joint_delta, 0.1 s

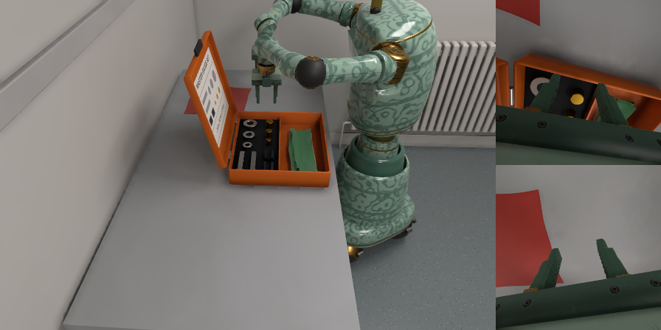R joints 111 26 -96 97 -116 104 -53, 518 -90 118, 1 0 -100, -100 -2 -1, 53. L joints 114 33 -100 102 -114 102 -52, 509 131 115, 0 0 -100, -100 -1 0, 54. Torso joints 226. Base. Camera 507 1470 861, 5 -78 -62, -100 -4 -2

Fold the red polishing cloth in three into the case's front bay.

R500497500498500501500500 L499502500500500499498500 B507454504
